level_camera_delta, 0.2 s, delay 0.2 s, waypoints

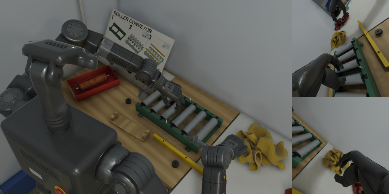R 323 891 551, 24 96 15, 64 -27 72, 27, tips 15 26 124, 23 68 126, 6 68 126, -10 40 66, -21 39 59. L 127 912 807, 13 97 20, -92 4 39, 24, tips 15 -28 124, 23 -67 125, 6 -68 125, -10 -41 66, -21 -39 60. Base. Camera 1026, 1 73 68, 100 -1 0

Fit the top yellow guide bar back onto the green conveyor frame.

R491503497500500499501t500500500i500500500m500499500r500500499l500500500 L495493479495478500503t499503500i500499500m500500500r500500500l500500501 B500500500
